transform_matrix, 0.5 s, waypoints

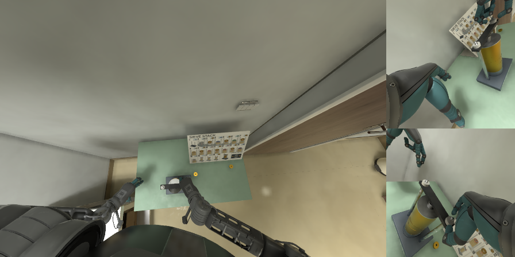R 173 44 1038, 9 2 -100, 66 75 7, 17, tips 17 24 106, 17 69 107, 6 43 74, -10 40 65. L 70 321 1023, 0 0 -100, -99 17 0, 96, tips 15 12 123, 24 -104 125, 6 -106 126, -10 -40 66. Base. Head 14 69. Camera 214 14 1847, 35 9 -93, 25 -97 0
right matrix: -0.744 0.662 0.089 0.173 0.666 0.746 0.020 0.044 -0.053 0.074 -0.996 1.038; gripper: 0.017; thumb: 0.017 0.024 0.106; index: 0.017 0.069 0.107; middle: 0.006 0.043 0.074; ring: -0.010 0.040 0.065
left matrix: -0.167 -0.986 0.002 0.070 -0.986 0.167 0.001 0.321 -0.001 -0.002 -1.000 1.023; gripper: 0.096; thumb: 0.015 0.012 0.123; index: 0.024 -0.104 0.125; middle: 0.006 -0.106 0.126; ring: -0.010 -0.040 0.066
base: 0.000 0.000 0.000
head: 0.248 1.200

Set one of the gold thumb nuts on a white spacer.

right matrix: -0.696 0.713 0.082 0.184 0.716 0.698 0.014 0.037 -0.047 0.068 -0.997 1.094; thumb: 0.017 0.025 0.106; middle: 0.006 0.044 0.074; ring: -0.010 0.040 0.066
left index: 0.024 -0.106 0.124; middle: 0.006 -0.107 0.125
